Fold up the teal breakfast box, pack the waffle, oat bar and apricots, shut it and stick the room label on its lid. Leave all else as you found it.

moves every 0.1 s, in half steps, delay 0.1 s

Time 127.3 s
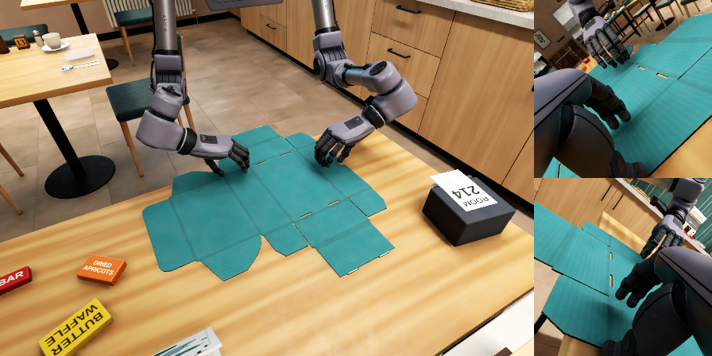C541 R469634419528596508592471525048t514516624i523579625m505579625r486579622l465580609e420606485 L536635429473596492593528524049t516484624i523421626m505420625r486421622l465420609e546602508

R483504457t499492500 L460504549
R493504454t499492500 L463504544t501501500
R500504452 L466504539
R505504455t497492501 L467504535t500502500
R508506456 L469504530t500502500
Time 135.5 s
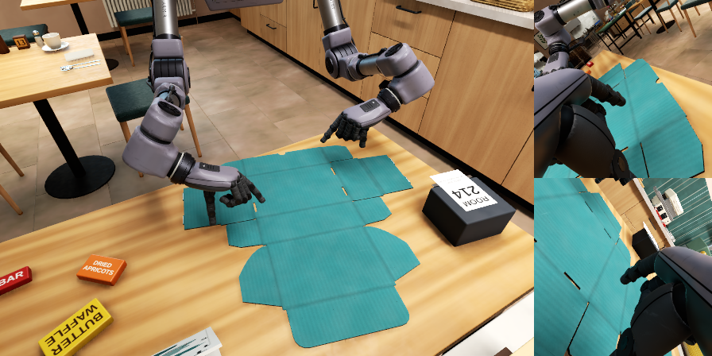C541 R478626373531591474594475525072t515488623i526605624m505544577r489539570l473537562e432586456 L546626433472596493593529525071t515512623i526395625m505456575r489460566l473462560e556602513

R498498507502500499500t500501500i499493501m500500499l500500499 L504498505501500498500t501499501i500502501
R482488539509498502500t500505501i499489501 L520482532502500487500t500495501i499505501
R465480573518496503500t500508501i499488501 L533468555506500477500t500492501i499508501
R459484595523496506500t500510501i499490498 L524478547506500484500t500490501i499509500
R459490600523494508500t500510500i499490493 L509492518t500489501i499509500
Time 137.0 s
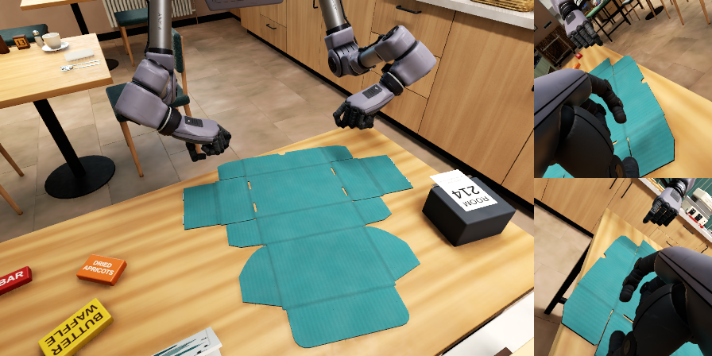C541 R461621416517598504595483526017t515523609i523566608m505544574r489540565l473537559e415603479 L552621441483598496595518525022t515481609i523431610m505457575r489460566l473462560e559603518

Rt500503499i500498500m500499500r500501500 Lt500500499i500501500m500500499r500501500l500499500
Rt500501500i500501501m500500499r500501500l500500501 Lt500498500r500500501l500500501 B501504496
Ri500502501m500501500r500499500 Lt500497500i500501500r500499500l500501500 B503513486
Rm500500501r500499501 Lt501489497i499510495m500500497r500500497l500500498 B505521476
Rm500500501 Lt500499500i500499500m500500501r500500499l500500499 B505521476
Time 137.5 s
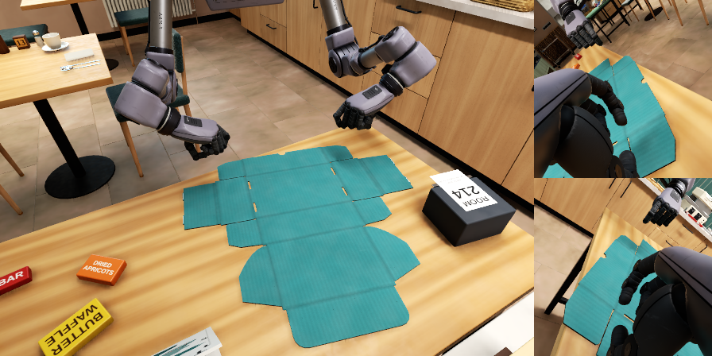C541 R460621416517598504595483524014t516526608i523566610m505544574r489540566l473537559e416603480 L552622440483598496595518524015t516476608i523434609m505457574r489460566l473462560e561603517

Lr500500501l500500501
L496502501500500500500
Li500497501
hold
L504498499
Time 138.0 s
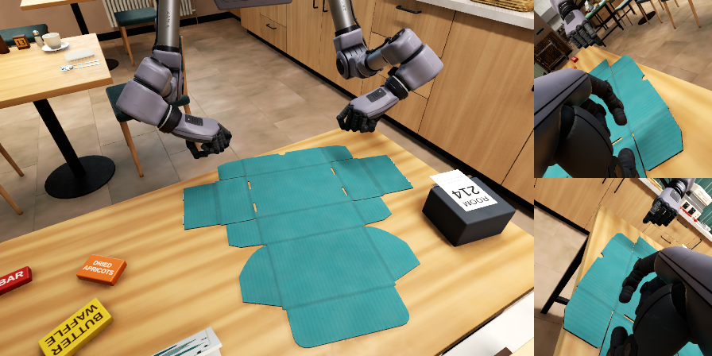C541 R460621417517598504596483520015t515526609i523567610m505543575r489540566l473537560e419603483 L553622437483598497596518520015t515474608i523433609m505457574r489460566l473463560e565603513

hold
hold
hold
hold
R508500498t500501500i500499500 L500502500
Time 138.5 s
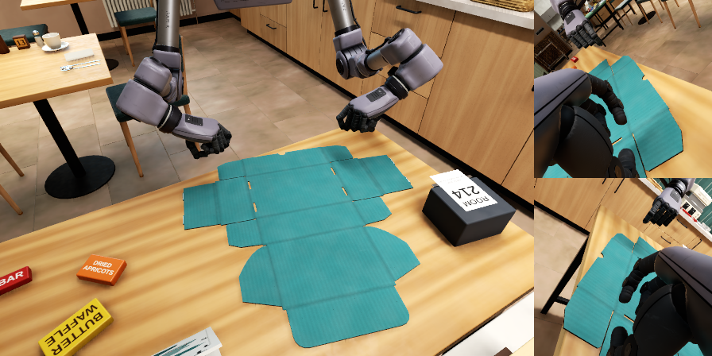C541 R461621417517598504596483520015t515526609i523567610m505543575r489540566l473537560e419603483 L553622437483598497596517520015t515475608i523432609m505457574r489460566l473463560e565603513

R541496482501500496500t500504500i500496500 L498512501
R579492464502500491500t500505500i499495500 L498524501
R601488454501500489500i500495500 L499528498
R603486453502500491500 L499530498
R598488457502500491500t500501500i500498500 L498530499
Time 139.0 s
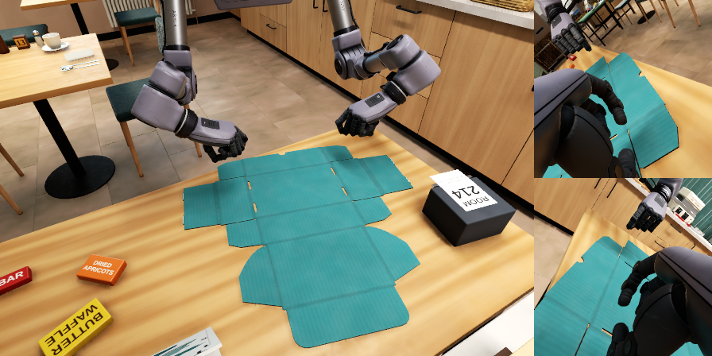C541 R475620411522597505595477520008t515530609i522563610m505543575r489540566l473537560e433601477 L553626437483598497596517520015t515475608i523432609m505457574r489460566l473463560e564604514

R598494457501500489500t500501500 L496530499
R587522464500500492500t500498499i500499499 L498528501
R574552474500502494500t501502498i500496498m500500499r500501499l500500499 L498530501
R552582491t500501500i500500499m500500499l500501500 L496530501
R529596500t500502501i500501501m500500499 L496530501
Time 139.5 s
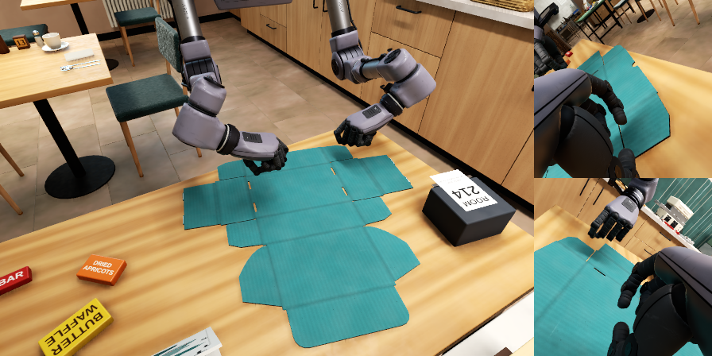C541 R500624401530595507593470520006t516530608i522560609m505543574r489540566l473537559e451592468 L553634437483598497596517520015t515475608i523432609m505457574r489460566l473463560e561605515

R510576505m500500501 L496524501
R501544504m500500501 L498518501
R496526501l500499500 L499512498
R496522501 L502512499
R497524505
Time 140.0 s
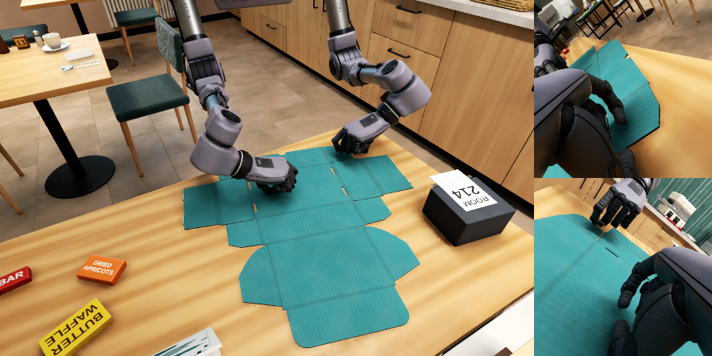C541 R504639401530595506593469520004t517534608i522561610m505543575r489541565l473538560e453591468 L552640437483598497596518520015t515475608i523432609m505457574r489460566l473463560e560605515

Rt497497501 L501504502
Rt497495502
Rt496495502
Rt496494502
Rt496494502 L492502502
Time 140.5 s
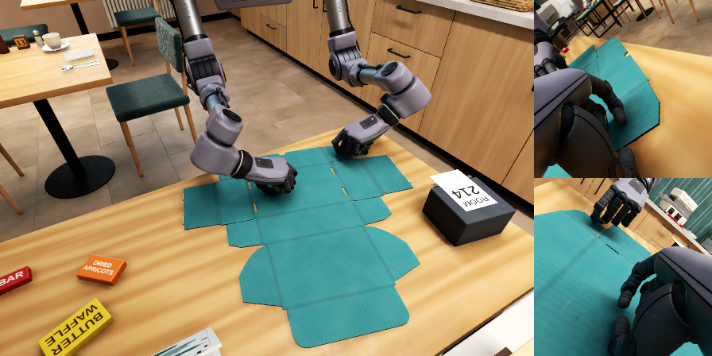C541 R503639401528596505594471519002t517535607i522561610m505543575r489541565l473537560e453592469 L552640436483599497597517520014t516474608i523432609m505457574r489460566l473463560e559605515

R500522506t496493503 L485502500t499501502
L481502499
Rt495493503 L479502498t499501502
hold
Rt495493503 L490504501
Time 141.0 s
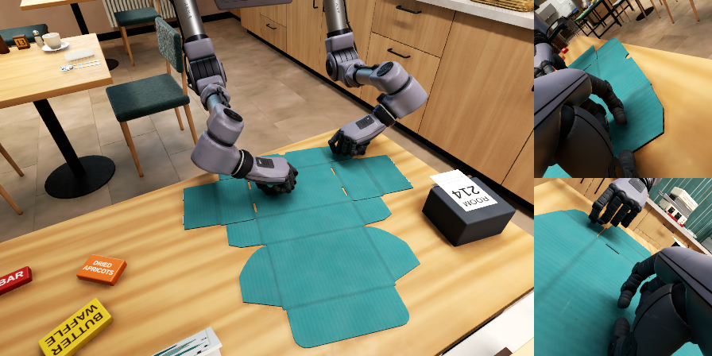C541 R504639401528596505594472519003t517534608i522561610m505543575r489541565l473537560e454592469 L549640436484599497597517520017t515476609i523432609m505457574r489460566l473463560e556606515

R497524505 Lt500498500
Rt495493502
Rt494493502 L492504502499500504500t500497499
R495524506 L494492502498500513500t500496499
L494482502496500522500t500495499
L498476501494500529500t501494499
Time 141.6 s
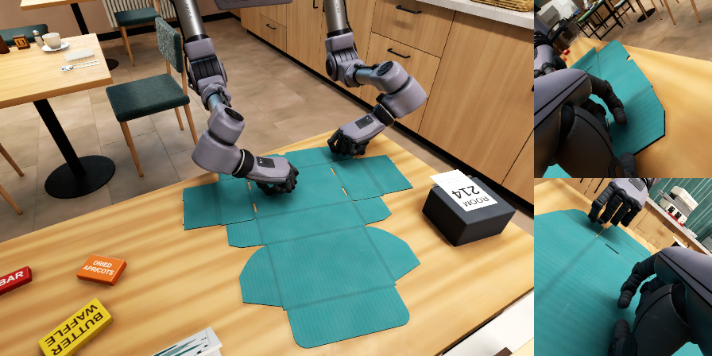C541 R504639401528596505594472519005t515533608i522561610m505543575r489541565l473537560e454592469 L548639436480598496596520520018t515478609i523432609m505457574r489460566l473463560e557606515

Rt496493503 L498478501493500533500
L498480501492500538500t501493498
L496482501492500538500t501492498
L496482501492500538500t501492498
Rt497493503 L494482500492500536500
